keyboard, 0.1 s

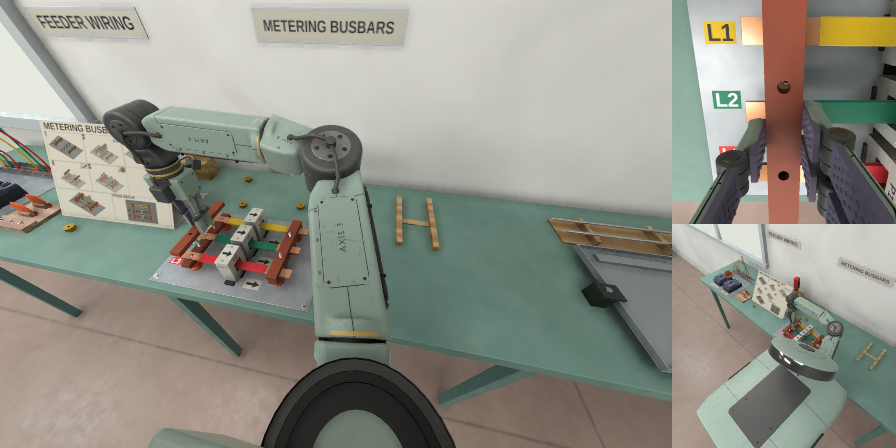R -357 405 414, 0 100 0, 98 0 -20, 24. Base. Head 12 45. Camera 503, 0 71 71, 100 0 0

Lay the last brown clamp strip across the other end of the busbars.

> x12
